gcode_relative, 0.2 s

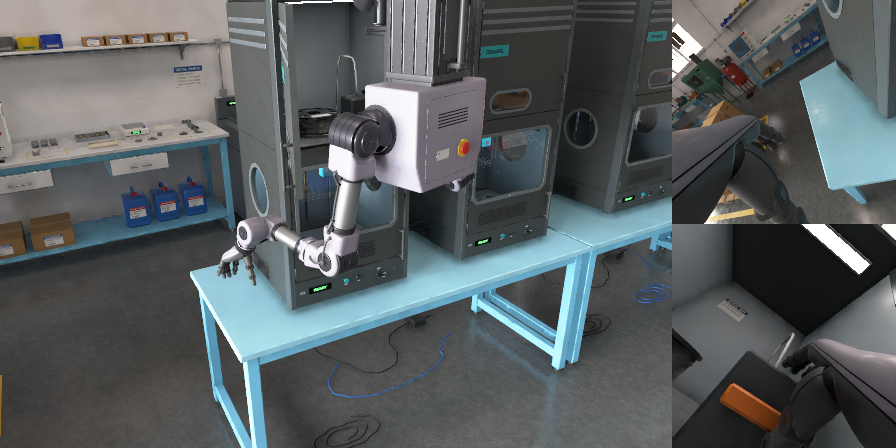R 654 -462 1529, 90 -24 -35, 34 -9 94, 96, tips 15 -14 122, 26 105 124, 5 106 125, -16 106 122, -40 102 103. L 501 297 1093, -5 0 -100, -100 -7 5, 96, tips 15 12 123, 26 -105 124, 5 -106 125, -16 -106 122, -40 -102 103. Base. Camera -886 1132 1942, 68 -62 -39, -68 -73 -3

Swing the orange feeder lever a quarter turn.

T1 G91 G1 X2.3 Y-1.2 Z19.8
